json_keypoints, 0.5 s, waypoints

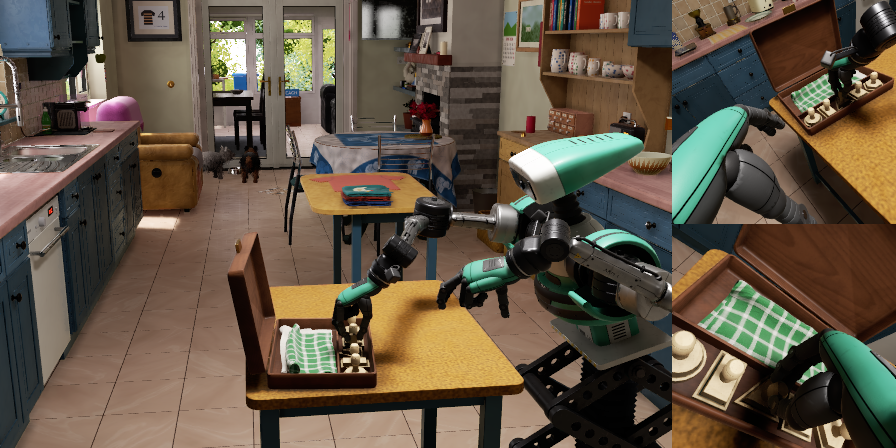R 639 66 61, 0 1 -100, 98 -17 0, 12, tips 15 33 124, 24 59 125, 5 60 126, -10 43 56, -22 41 51. L 448 344 221, 3 -39 -92, -95 29 -15, 96, tips 15 12 123, 23 -105 124, 6 -106 126, -10 -40 66, -21 -39 60. Base. Camera 881 1632 714, -13 -96 -24, -99 13 0
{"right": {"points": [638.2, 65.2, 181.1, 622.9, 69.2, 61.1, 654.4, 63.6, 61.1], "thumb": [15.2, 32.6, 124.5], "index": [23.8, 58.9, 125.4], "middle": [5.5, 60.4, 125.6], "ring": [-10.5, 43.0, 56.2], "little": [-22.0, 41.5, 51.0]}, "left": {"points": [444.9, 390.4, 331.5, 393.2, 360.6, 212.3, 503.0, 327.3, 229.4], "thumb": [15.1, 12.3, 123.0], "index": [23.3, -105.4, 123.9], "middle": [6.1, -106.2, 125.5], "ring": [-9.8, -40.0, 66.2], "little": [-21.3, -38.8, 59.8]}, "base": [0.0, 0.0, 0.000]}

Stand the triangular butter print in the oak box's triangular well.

{"right": {"points": [638.7, 64.8, 179.5, 621.0, 69.1, 59.5, 656.9, 62.7, 59.5], "thumb": [15.4, 29.9, 124.8], "index": [23.8, 60.7, 125.6], "middle": [5.5, 62.2, 125.9], "ring": [-10.7, 43.3, 56.1], "little": [-21.5, 41.3, 51.5]}, "left": {"points": [445.4, 390.2, 331.3, 406.5, 356.5, 214.2, 490.5, 331.1, 227.2], "thumb": [15.2, -3.7, 124.1], "index": [23.3, -83.3, 125.7], "middle": [6.0, -87.7, 125.5], "ring": [-9.7, -39.9, 66.9], "little": [-21.7, -38.7, 60.4]}}
